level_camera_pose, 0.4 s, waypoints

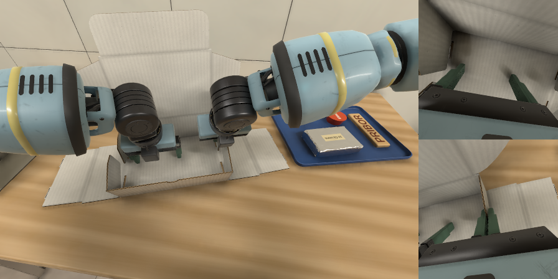R 23 359 369, -7 86 51, 99 -1 16, 3. L -138 392 331, -5 95 31, 99 0 17, 100. Base. Head -10 45. Camera 1209, 0 71 71, 100 0 0
R506590342493586551599499516003 L466598333495595531599500517100 B500500500 E500500

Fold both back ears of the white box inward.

R506592343492586550599499517005 L466600333496595531599499516100
